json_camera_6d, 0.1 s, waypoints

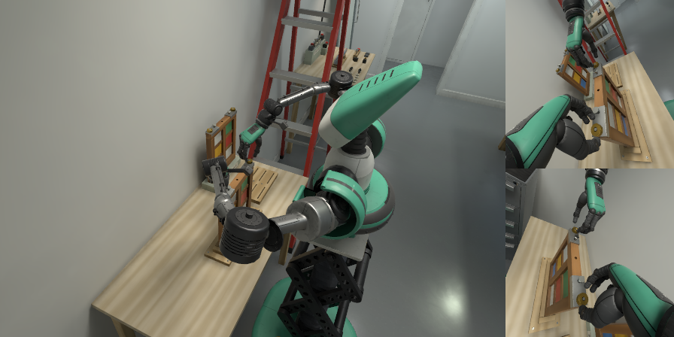R -10 -51 1349, -6 78 62, -83 31 -47, 32, tips 15 24 124, 24 70 125, 7 70 125, -10 41 66, -21 39 60. L -108 80 1179, -6 78 62, -2 62 -78, 32, tips 15 -23 124, 24 -71 125, 6 -71 126, -10 -41 66, -21 -39 59. Base. Camera 1158, 5 -78 -62
{"right": {"position": [-0.010, -0.051, 1.349], "rotation": [0.554, 0.547, -0.628, -0.831, 0.307, -0.465], "gripper": 0.032, "thumb": [0.015, 0.024, 0.124], "index": [0.024, 0.070, 0.125], "middle": [0.007, 0.070, 0.125], "ring": [-0.010, 0.041, 0.066], "little": [-0.021, 0.039, 0.060]}, "left": {"position": [-0.108, 0.080, 1.179], "rotation": [0.998, 0.057, 0.020, -0.020, 0.624, -0.781], "gripper": 0.032, "thumb": [0.015, -0.023, 0.124], "index": [0.024, -0.071, 0.125], "middle": [0.006, -0.071, 0.126], "ring": [-0.010, -0.041, 0.066], "little": [-0.021, -0.039, 0.059]}, "base": [0.000, 0.000, 0.000]}

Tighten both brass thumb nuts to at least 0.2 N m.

{"right": {"position": [-0.011, -0.051, 1.350], "rotation": [0.936, 0.257, -0.240, -0.347, 0.565, -0.749], "gripper": 0.032, "thumb": [0.016, 0.023, 0.124], "index": [0.024, 0.070, 0.125], "middle": [0.007, 0.070, 0.125], "ring": [-0.010, 0.041, 0.065], "little": [-0.021, 0.039, 0.059]}, "left": {"position": [-0.107, 0.080, 1.179], "rotation": [0.824, -0.320, 0.468, 0.564, 0.542, -0.622], "gripper": 0.033, "thumb": [0.015, -0.024, 0.124], "index": [0.023, -0.071, 0.126], "middle": [0.006, -0.071, 0.126], "ring": [-0.010, -0.040, 0.065], "little": [-0.022, -0.039, 0.060]}, "base": [0.000, 0.000, 0.000]}
